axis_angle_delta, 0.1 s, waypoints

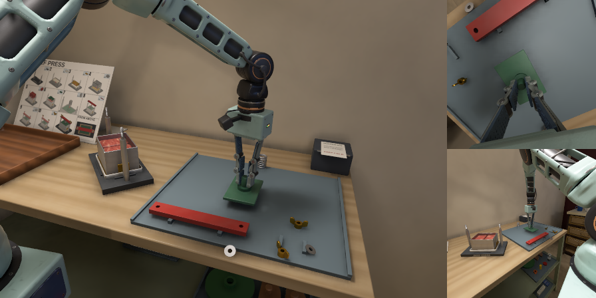R 490 -324 73, 0 -1 -100, 37 93 -1, 18. Base. Camera -173 -371 440, 90 15 -40, 18 -98 5

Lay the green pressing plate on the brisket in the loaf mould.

position: 1.7 4.4 2.8; rotation: -0.17 -0.98 0.09 0.5; gripper: 1.1
base: 0.0 0.0 0.0
